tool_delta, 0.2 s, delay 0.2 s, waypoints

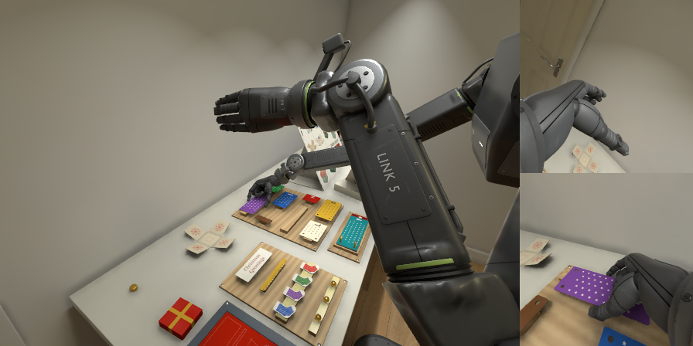R 2 475 773, -32 80 -51, -85 -1 52, 42, tips 12 2 104, 12 76 105, 5 37 62, -8 34 55, -18 33 50. L -20 73 442, -29 27 92, 96 1 30, 81, tips 13 10 103, 18 -89 104, 3 -89 105, -11 -90 102, -24 -88 86. Base. Camera 1296, 1 42 91, 100 -2 0

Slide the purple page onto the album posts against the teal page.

R501500500501500499480t500507500i500493500m500500500r500500499l500500499 L500500500500500500500 B500500500
